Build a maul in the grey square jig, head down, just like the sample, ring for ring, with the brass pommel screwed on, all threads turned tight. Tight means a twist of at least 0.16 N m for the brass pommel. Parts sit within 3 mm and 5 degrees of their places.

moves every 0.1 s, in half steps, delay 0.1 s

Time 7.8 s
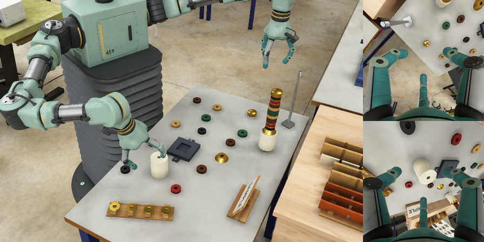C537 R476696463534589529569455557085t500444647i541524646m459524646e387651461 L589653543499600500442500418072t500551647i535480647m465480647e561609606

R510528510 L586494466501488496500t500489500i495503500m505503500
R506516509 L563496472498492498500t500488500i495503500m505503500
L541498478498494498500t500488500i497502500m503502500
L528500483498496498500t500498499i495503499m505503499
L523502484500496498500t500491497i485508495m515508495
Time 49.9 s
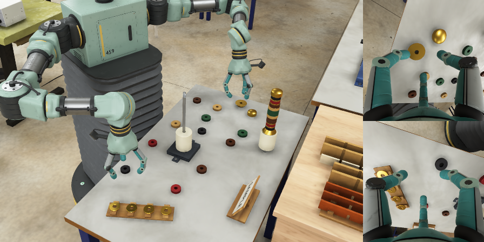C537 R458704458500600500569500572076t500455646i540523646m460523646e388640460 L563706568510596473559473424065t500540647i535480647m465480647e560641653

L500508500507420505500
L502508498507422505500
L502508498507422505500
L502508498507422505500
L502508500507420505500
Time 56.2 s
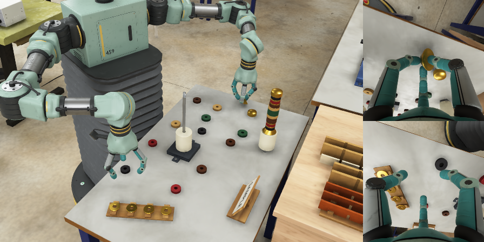C537 R458704458500600500569500572076t500455646i540523646m460523646e387640460 L566712569488599496593512534017t500518645i513492644m487492644e563646641

L493494495483500544500
L493494495483500544500
L493496496483500544500
L493496495483500544500t500493497i496504498m504505498
L493498495483500544500
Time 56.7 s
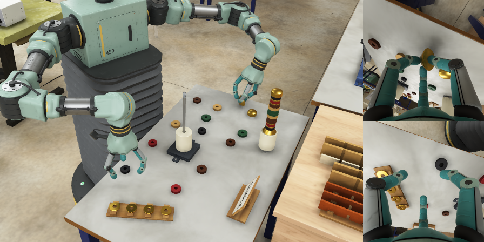C537 R458704458500600500569500572076t500455646i540523646m460523646e387640460 L564711567457589485584546530017t500518645i513492644m487492644e563649641

L495498495484500542500
L495500495484500538500
L496502497487500534500
L496504497490500531500
L498504500491500525500
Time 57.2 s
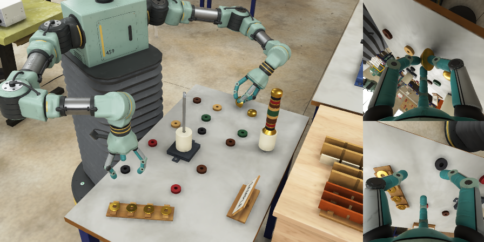C537 R458704458500600500569500572076t500455646i540523646m460523646e387640460 L563711566434571476567570524017t500518645i513491644m486492644e563654637

L498506502492500519500
L498506502496500511500
L496506501499500506500
hold
hold
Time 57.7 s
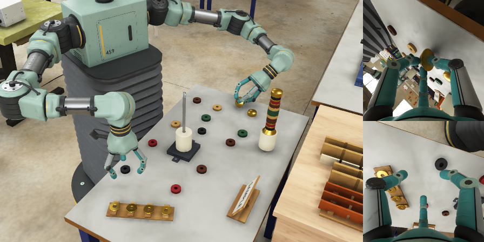C537 R458704458500600500569500572076t500455646i540523646m460523646e387640460 L563712566428564473560577521017t500517645i512490644m486492645e563656635

Lt500496498i498505499m504504497
L494500501t500499499i499502499m502502499
L495498503t500501500i501500500m499500500
L497496504t500502500i502499500m498499500
L503494505t500502500i502499500m498499500
L507492505t500502500
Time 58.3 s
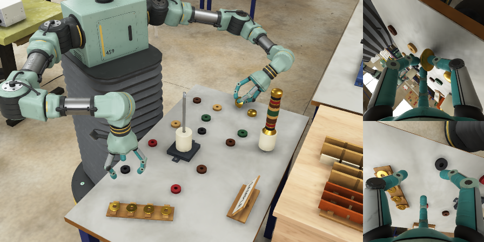C537 R458704458500600500569500572076t500455646i540523646m460523646e387640460 L563711566428564474560577521020t500519645i513489644m484491645e563656635

L513492507
L515494507
L519496508
L520498510
L524500511
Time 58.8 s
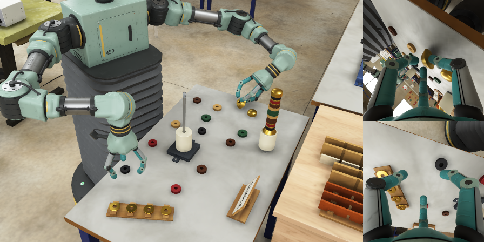C537 R458704458500600500569500572076t500455646i540523646m460523646e387640460 L566711567428564474560577522023t500521645i514489644m484490645e563655634

L522500511
L515498507t500499500
hold
hold
hold
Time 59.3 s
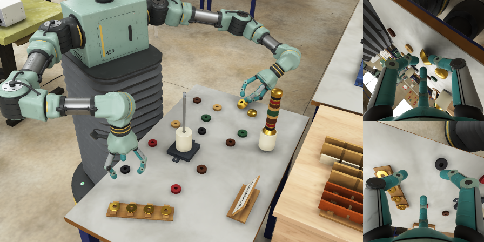C537 R458704458500600500569500572076t500455646i540523646m460523646e387640460 L571711569428564474561577522023t500521645i514489644m484490645e564655632

L504494503
L511492504
L517494507
L517498507i502500500m499499500
L511498506t500502501i504500501m497499501
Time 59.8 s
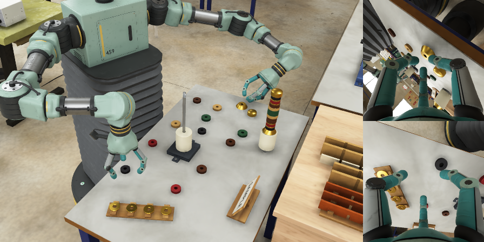C537 R458704458500600500569500572076t500455646i540523646m460523646e387640460 L573711570428564474560577522023t500520645i515489644m483490645e564654630

Lt500503501i505499502m497498501
Lt500503501i504499502m497499501
Lt500502501m498499501
Li502500501
Lt500505501i505498501m495497501
L498494500503500496500t500513500i512493500m488493500
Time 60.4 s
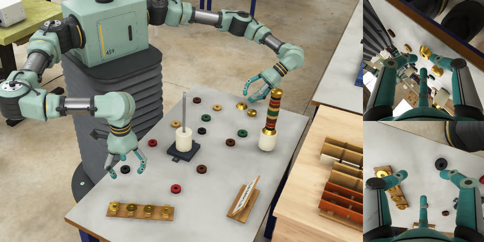C537 R458704458500600500569500572076t500455646i540523646m460523646e387640460 L574711570428564474561577522032t500524647i521488646m479488646e564654629

L498488500504500491500t500516500i515492500m485492500
L500480502508500481500t500513500
L498472502509500473500
L500468502511500465500
L500464500511498463500
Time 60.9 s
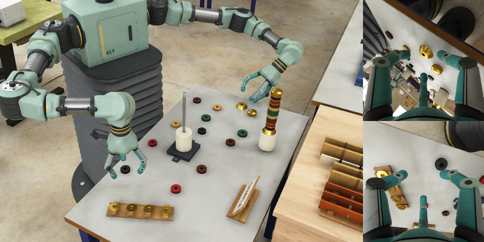C537 R458704458500600500569500572076t500455646i540523646m460523646e387640460 L575708570438575478571566525065t500540647i535480647m465480646e564650634

L500468502513498466500
L498472500510500471500e502470513
L498482502508500481500
hold
hold
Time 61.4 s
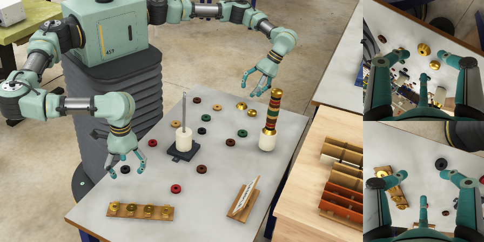C537 R458704458500600500569500572076t500455646i540523646m460523646e387640460 L576704571453587483581550530065t500540647i535480647m465480646e564645639

hold
hold
L489498496502508490500
L478502489504514478500
L464508485507524463500
L457516481510530451500
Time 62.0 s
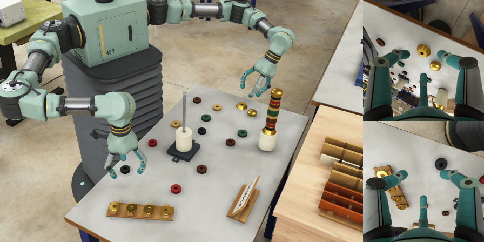C537 R458704458500600500569500572076t500455646i540523646m460523646e387640460 L573705570461592488588540525065t500541647i535480647m465480646e564644639

L453522481509534445500
L455528481509536445500
L466530485507530453500
L477530491505522464500
L489520496502512480500
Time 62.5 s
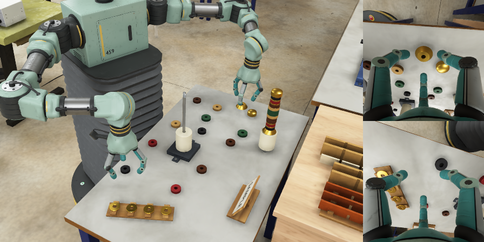C537 R458704458500600500569500572076t500455646i540523646m460523646e387640460 L566711566496600499600504505065t500541647i535480647m465480646e564644637

L494510499502506490500
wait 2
L498496502
hold
L498502502
L500506502
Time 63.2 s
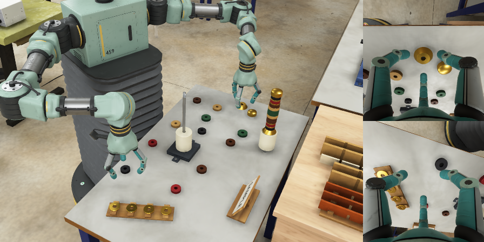C537 R458704458500600500569500572076t500455646i540523646m460523646e387640460 L566713566500600500600500502065t500541647i535480647m465480646e564645636

L500512502
L500512502
L498512502
L498510502
L498508502
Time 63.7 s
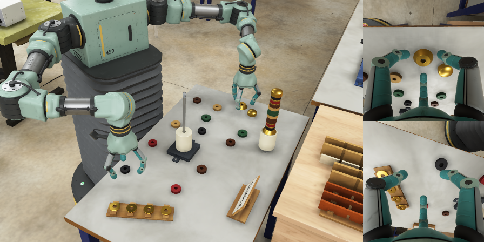C537 R458704458500600500569500572076t500455646i540523646m460523646e387640460 L566715566500600500600500502065t500541647i535480647m465480646e564646636

L498506502
L498506502
L498504500
L498504500
L498504500
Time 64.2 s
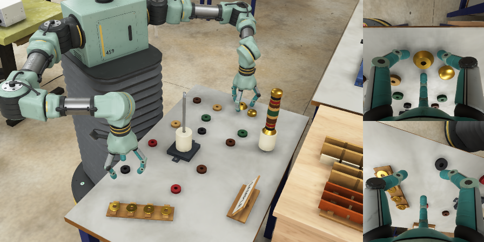C537 R458704458500600500569500572076t500455646i540523646m460523646e387640460 L566717566500600500600500502065t500541647i535480647m465480646e564647636

L498504502
L498498502i499500500
hold
Li499499501
Lm501499501
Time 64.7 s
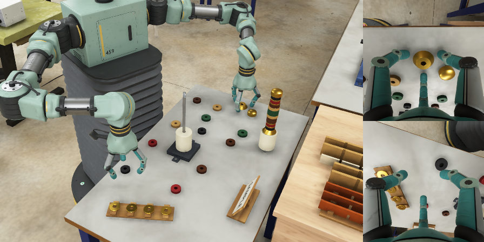C537 R458704458500600500569500572076t500455646i540523646m460523646e388640460 L566717566500600500600500502065t500541647i535480647m465480646e564647636

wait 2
L498498502t500495500i496502500m504502500
L498496502500502500500t500487500i489506500m511506500
hold
L500496500500500500500m508505500
Lt500492497i490506496m510506496
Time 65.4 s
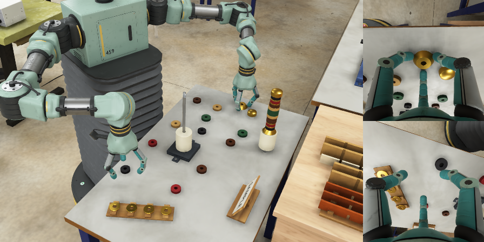C537 R458704458500600500569500572076t500455646i540523646m460523646e387640460 L566717566500600500600500501042t500528647i526485647m475485647e564647636

Lt500497500i497502500m503502500
Lt500494498i493504497m507504497
L498498502m505503499
L502498511t500495498i493504498
L506498522
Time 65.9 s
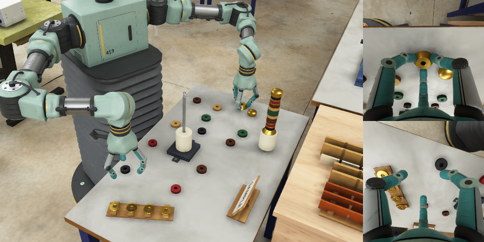C537 R458704458500600500569500572076t500455646i540523646m460523646e387640460 L566717567500600500600500502034t500525646i522488645m479488646e564647636

L511498537
L515498548i496503498m506503498
L518498553
L518498553
L516498544t500496499
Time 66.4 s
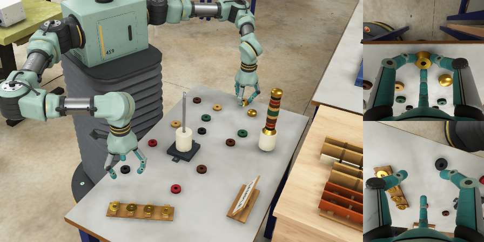C537 R458704458500600500569500572076t500455646i540523646m460523646e387640460 L570717576500600500600500502033t500524646i521488645m478488646e562645645

L512498533
L506498520
L504498511
hold
Li496503499
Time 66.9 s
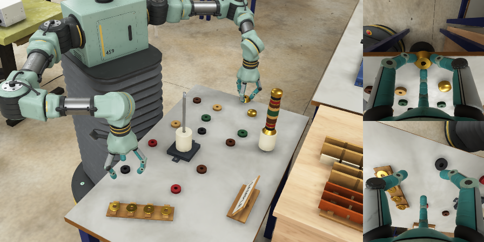C537 R458704458500600500569500572076t500455646i540523646m460523646e388640460 L572717580500600500600500502033t500524646i521488646m479488646e561644648

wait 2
L500500502496500501500t500498499i498502499m503501499
L499500504493500503500t500501500i500500499m500501500
L501502506486500507500t500502500i501499500m499499500
L501504506480500510500t500503500i502499500m497499500
L502506509475500515500t500504500i504498500m497498500
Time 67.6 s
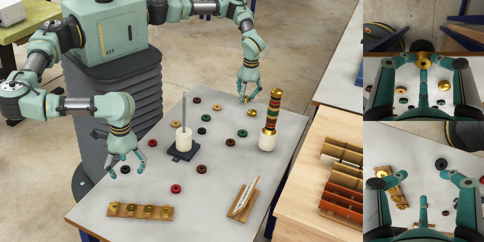C537 R458704458500600500569500572076t500455646i540523646m460523646e388640460 L572717580496600494600504501037t500526646i522487645m477487646e560644652

L502506511470500517500t500509500i508496500m493496500
L504506511470500517500t500511500i511494501m491495500
L504506511470498517500t500508500i514493502m493496500
L503502507473500513500t500503501i506497502
L503500507478498510500i501499501
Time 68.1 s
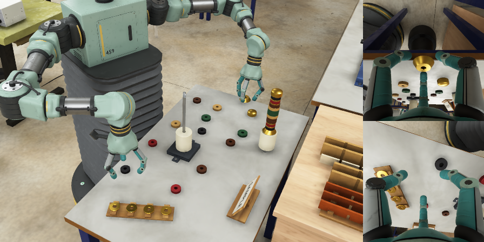C537 R458704458500600500569500572076t500455646i540523646m460523646e388640460 L573719582484595473599516500060t500537646i534481646m468482646e556644660

L499498504485500505500i498501500
Li498501500
L498496500498500502500
hold
hold
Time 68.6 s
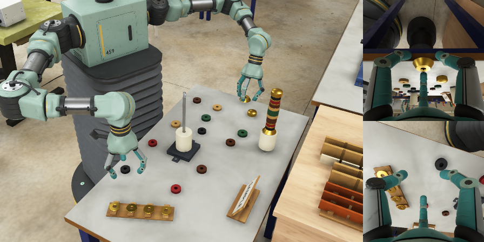C537 R458704458500600500569500572076t500455646i540523646m460523646e388640460 L573719582482593467598519499058t500537647i532482647m468482646e555643662

L496498499500502500500t500495500i496502500m503502500
Lm508504500
Lt500494500i496502500m504502500
Lt500495500i496503500m504502500
L498496502500498500500t500496500i496503500m499499500
